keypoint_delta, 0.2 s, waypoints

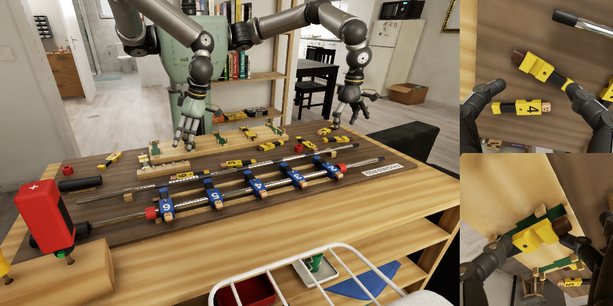R -149 352 788, -25 97 3, -14 -1 -99, 53, tips 0 -37 145, 23 78 145, 0 34 146, -23 87 141. L 427 339 858, 1 100 0, -86 0 -52, 71, tips 0 45 145, 23 -103 129, 0 -44 146, -23 -102 129. Base. Camera 424, -1 47 88, 100 2 0

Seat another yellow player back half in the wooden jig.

R503504499492499487495499516t500511498i500500500m500485497r500502498 L500500500496500497504500502t500501500i500500500m500500500r500500500 B500500500
